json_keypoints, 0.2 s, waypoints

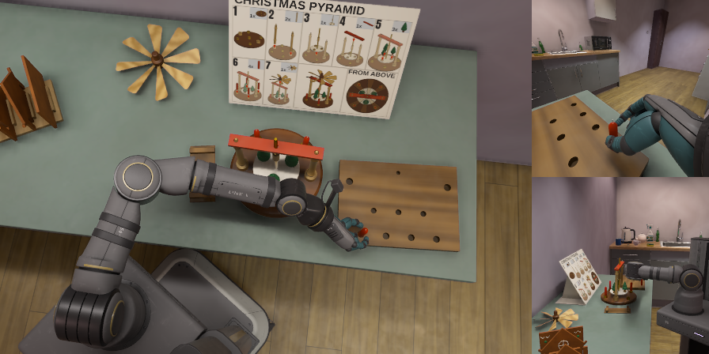R -234 -494 63, -36 -61 -71, -87 50 0, 11, tips 13 23 104, 13 56 105, 5 37 61. Base. Camera -192 -213 1192, 18 -20 -96, -76 -65 -1
{"arm": {"points": [-191.0, -421.1, 147.8, -220.4, -502.2, 63.0, -247.2, -486.6, 63.0], "thumb": [13.1, 23.1, 103.9], "index": [13.5, 56.4, 104.6], "middle": [5.1, 36.8, 61.0]}, "base": [0.0, 0.0, 0.000]}

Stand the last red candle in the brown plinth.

{"arm": {"points": [-191.5, -422.3, 146.7, -220.3, -503.7, 61.9, -248.1, -487.7, 62.0], "thumb": [12.1, 18.1, 104.9], "index": [13.1, 59.9, 105.1], "middle": [5.1, 36.8, 62.9]}, "base": [-0.4, 0.2, 0.000]}
